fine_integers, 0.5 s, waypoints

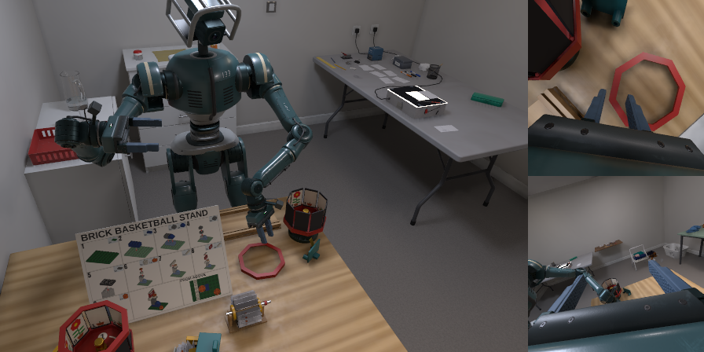R 542 -254 1313, 21 97 -7, 97 -22 -5, 110. L 516 88 814, 29 19 -94, 60 -80 2, 36. Base. Camera 1436 -318 1789, -76 32 -57, 36 93 3
54158,-25393,131340,-14412,-11044,-12957,11000,51553,8841,81388,-28492,-9462,-5262,3576,0,0,0

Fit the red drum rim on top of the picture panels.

54167,-25386,131335,-14412,-11044,-12956,11000,53036,10232,77449,-28554,-9355,-5283,3634,-2,12,-1
